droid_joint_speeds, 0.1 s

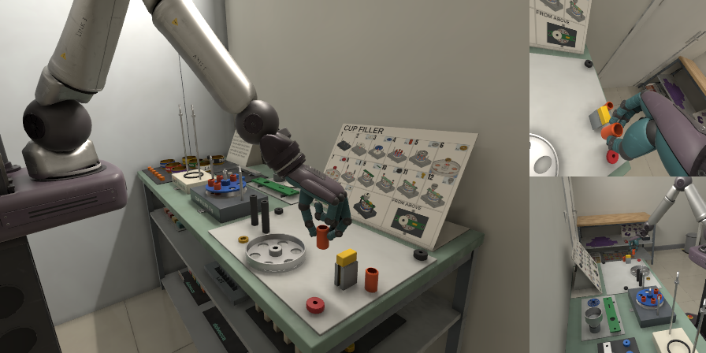R joints 56 38 0 105 -5 -1 6, 375 -439 127, 1 0 -100, 56 -83 0, 17, tips 15 29 124, 24 60 125, 6 60 125, -10 40 60, -21 40 54. Torso joints 687. Base. Camera -37 -737 382, 64 71 -28, 73 -68 -5

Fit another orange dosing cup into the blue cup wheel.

[-0.03, -0.40, 0.33, 0.38, -0.12, 0.04, -0.11, 0.99, 0.005, 0.014, -0.004, 0.000, 0.000, 0.000, 0.000, 0.000, 0.000, 0.000, 0.000, 0.000, -0.002, 0.005, -0.009, 0.000, 0.000, 0.000, 0.00]
